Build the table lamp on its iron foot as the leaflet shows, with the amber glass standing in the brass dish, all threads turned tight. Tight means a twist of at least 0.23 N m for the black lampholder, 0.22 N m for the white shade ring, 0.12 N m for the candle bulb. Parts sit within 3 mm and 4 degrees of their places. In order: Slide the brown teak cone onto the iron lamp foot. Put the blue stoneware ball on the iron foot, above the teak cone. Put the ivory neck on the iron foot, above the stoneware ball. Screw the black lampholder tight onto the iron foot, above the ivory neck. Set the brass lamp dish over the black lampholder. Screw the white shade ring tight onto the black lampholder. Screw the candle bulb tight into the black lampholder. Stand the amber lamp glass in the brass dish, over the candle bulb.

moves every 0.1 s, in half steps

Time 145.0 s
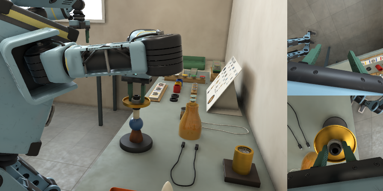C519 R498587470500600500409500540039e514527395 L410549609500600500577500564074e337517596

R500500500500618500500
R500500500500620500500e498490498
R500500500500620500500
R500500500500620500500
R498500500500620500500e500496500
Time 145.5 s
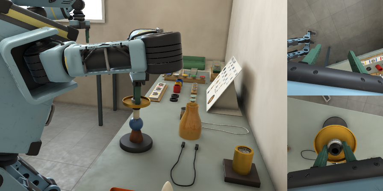C519 R498587470500600500495500600039e514525395 L410548609500600500577500564074e337517596

R498500500500620500500
R498500500500620500500
R498500500500620500500e500492502
R498500502500620500500
R498500502500622500500e502492502
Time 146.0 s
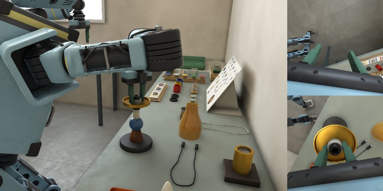C519 R498587469500600500588500548039e514524394 L410548609500600500577500564074e337518596

R500500502500620500500
R500500502500620500500e502492502
R500500502500620500500
R500500502500620500500e498490502 Le500500500
R500500502500622500500
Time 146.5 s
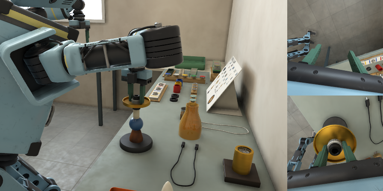C519 R498587469500600500582500443039e514522395 L410548609500600500577500564074e337517596

R500500502500620500500
R502500502500620500500e498490500
R502500502500620500500
R502500502500620500500
R502500500500622500500e498490498
